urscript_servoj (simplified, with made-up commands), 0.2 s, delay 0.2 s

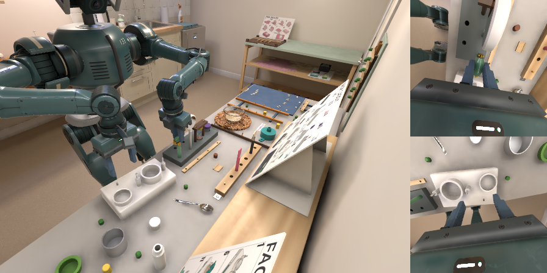R joints 102 54 -104 109 -84 84 -127, 438 -241 159, 0 0 -100, 0 -100 0, 63. L joints 86 7 -90 83 -95 99 -14, 449 -3 129, -1 17 -98, 100 0 -1, 19. Torso joints 364. Base. Camera 882 -489 605, -44 68 -59, 82 57 4
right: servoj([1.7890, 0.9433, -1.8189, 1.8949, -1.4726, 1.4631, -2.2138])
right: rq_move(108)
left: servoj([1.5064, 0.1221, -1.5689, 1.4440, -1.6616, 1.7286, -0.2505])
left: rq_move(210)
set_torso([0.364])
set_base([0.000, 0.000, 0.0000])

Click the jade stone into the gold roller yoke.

right: servoj([1.7879, 0.9407, -1.8187, 1.8898, -1.4711, 1.4636, -2.2165])
left: servoj([1.4914, 0.1240, -1.5764, 1.4388, -1.6700, 1.7101, -0.2567])
left: rq_move(255)
